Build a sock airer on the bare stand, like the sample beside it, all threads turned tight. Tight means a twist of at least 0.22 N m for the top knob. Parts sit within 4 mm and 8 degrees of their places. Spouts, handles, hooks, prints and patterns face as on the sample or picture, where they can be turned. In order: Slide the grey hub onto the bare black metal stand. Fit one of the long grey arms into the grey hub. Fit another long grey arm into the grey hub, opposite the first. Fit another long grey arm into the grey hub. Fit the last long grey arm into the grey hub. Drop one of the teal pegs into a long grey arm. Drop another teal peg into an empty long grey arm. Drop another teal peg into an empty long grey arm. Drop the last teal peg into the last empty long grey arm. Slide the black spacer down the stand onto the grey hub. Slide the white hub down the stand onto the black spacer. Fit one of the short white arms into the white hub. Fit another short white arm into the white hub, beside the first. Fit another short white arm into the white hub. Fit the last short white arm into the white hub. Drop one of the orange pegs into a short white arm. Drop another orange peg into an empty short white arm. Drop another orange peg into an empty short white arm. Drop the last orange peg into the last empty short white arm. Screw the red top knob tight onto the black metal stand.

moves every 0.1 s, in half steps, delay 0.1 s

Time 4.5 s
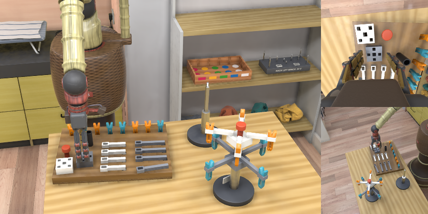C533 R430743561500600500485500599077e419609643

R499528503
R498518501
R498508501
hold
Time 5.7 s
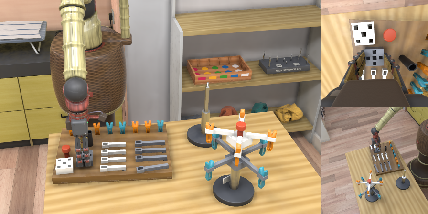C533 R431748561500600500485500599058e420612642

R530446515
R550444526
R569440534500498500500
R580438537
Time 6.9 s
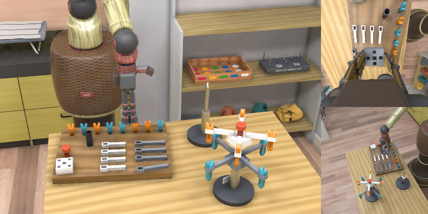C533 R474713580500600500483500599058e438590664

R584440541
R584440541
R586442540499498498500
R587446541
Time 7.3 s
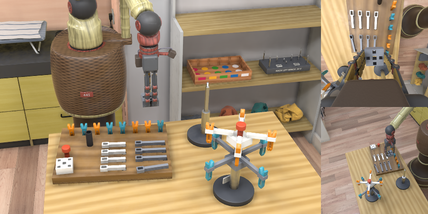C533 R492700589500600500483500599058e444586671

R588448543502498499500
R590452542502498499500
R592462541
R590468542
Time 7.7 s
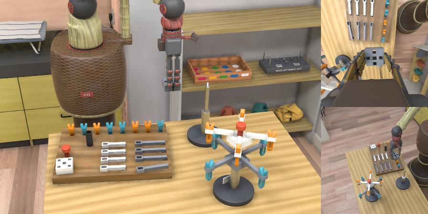C533 R512690598500600500481500598058e451585677

R582476540499498498500
R570486535
R553492527
R537498520502498499500
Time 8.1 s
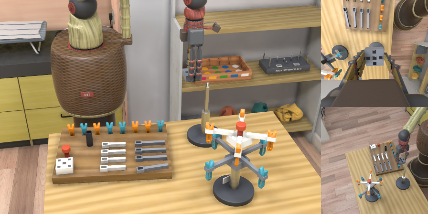C533 R530686606500600499480501598058e459587680

R522500513
R510502508
R503502505
R498502504
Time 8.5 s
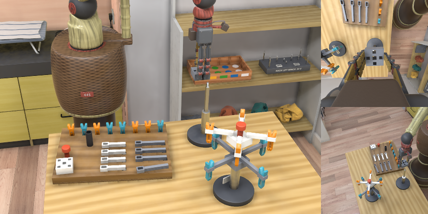C533 R536686609500600500479500598058e463589680

hold
R497496502
hold
hold
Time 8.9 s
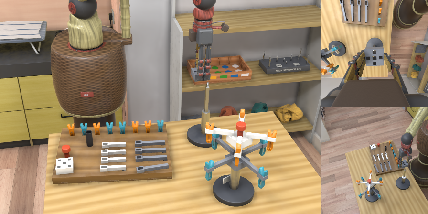C533 R536687609500600500479500598058e463589680

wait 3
R510506506
R521516508499498498500
R528522509
R528518509500498500500
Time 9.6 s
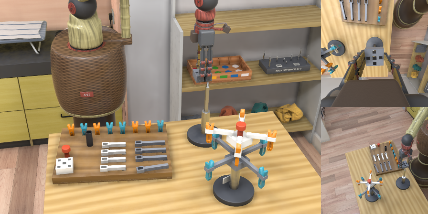C533 R539689610500600500479500598058e465591679

R519514509500498500500
R509506507
R499508503
R497514502
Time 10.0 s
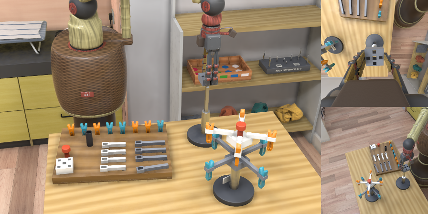C533 R544693611500600500478500597058e468593679

R497520502
R499520503
R499518503
R497514502
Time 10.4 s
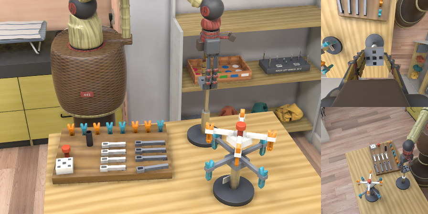C533 R544698611500600500478500597058e469595678

R497506502
hold
R498496504
hold
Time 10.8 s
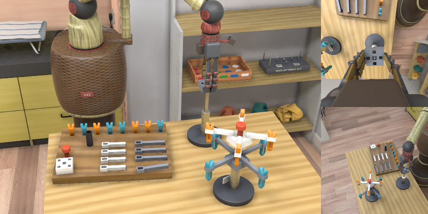C533 R544700611500600500478500597058e469596677

hold
hold
R497510502
R497528502
R497548502
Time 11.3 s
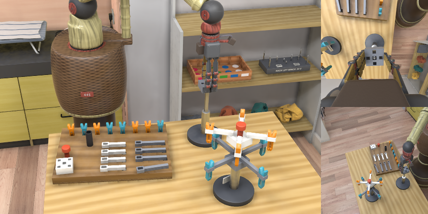C533 R544701611500600500478500597058e470596677

R498560504
R498568504
R497568502
R495556503
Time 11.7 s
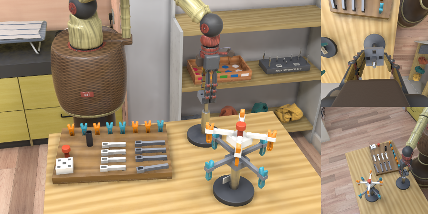C533 R544715611500600500478500597058e472601675

R495542503
R498526504
R498516504
R498506504
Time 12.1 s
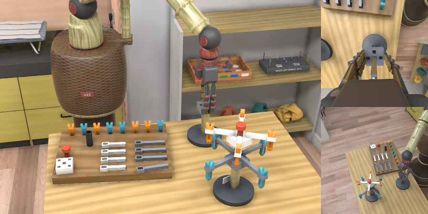C533 R544725611500600500478500597058e474606673

hold
hold
R498502504500500500513
hold
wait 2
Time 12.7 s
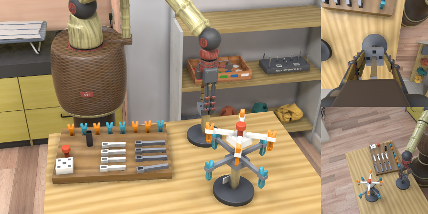C533 R544726611500600500478500598058e475606673

hold
hold
hold
hold
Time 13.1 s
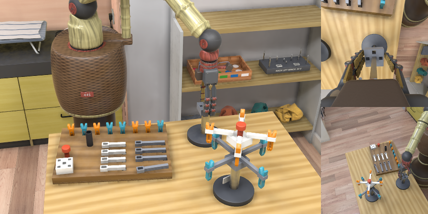C533 R544727611500600500478500597072e475607673

hold
hold
R498484501
R498470501
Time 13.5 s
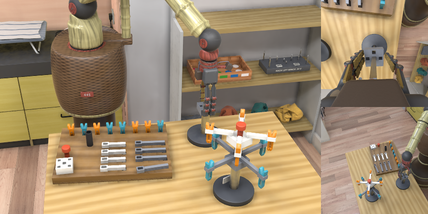C533 R544727611500600500478500598071e475606673

R497460502
R494462501
R484470496500502500500
R470482488
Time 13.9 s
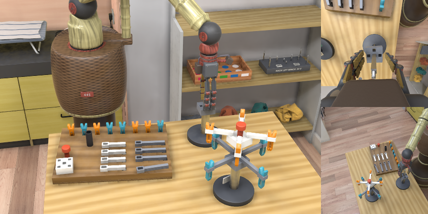C533 R543720611500600500478500598071e473603674

R446494476500504500500
R426502465500506500500
R409514461500508500500
R404524459500506500460
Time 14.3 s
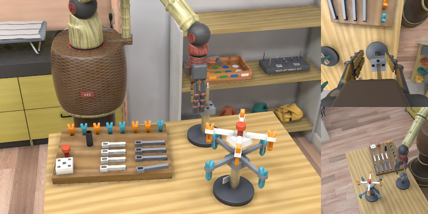C533 R531720604500600500482500598071e467600672

R406534458500506500460
R408542459498506501460
R417546461498506501500
R427548467498506501500
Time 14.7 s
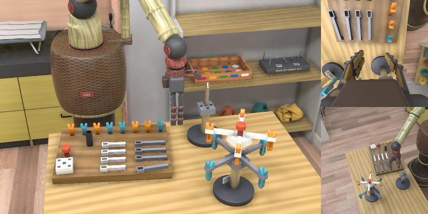C533 R511728594501600500486500599071e459600666

R442550476500506500460
R458548483500506500465
R473544490498506501500
R485538495
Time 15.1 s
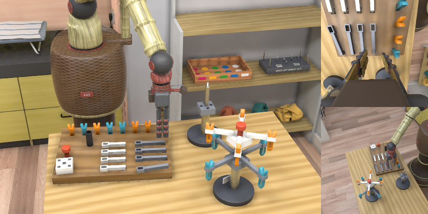C533 R500740589501600501491499600041e455605659

R494530501
R497520502
hold
hold
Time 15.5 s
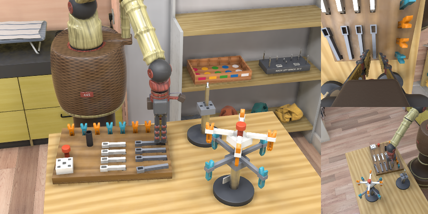C533 R499746588500600500492500600028e456609657

R498496504
hold
hold
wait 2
R499496503
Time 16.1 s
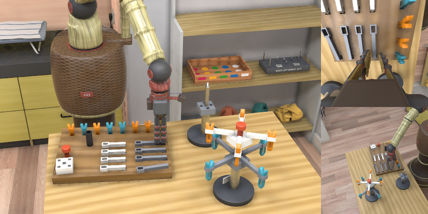C533 R499746588500600500492500600028e456609657

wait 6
R494508501500502500500
R491520501500502500479
R491524501500502500500
R496518500
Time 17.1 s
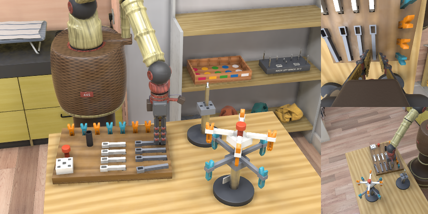C533 R499749588500600500493500600028e456611656

R498508501
hold
hold
hold
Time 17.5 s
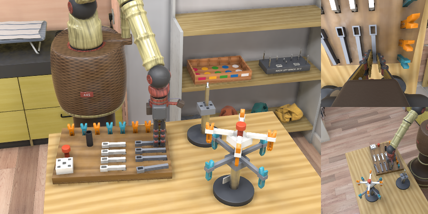C533 R498752588500600500493500600012e456613655

hold
hold
R497484502
R497470502
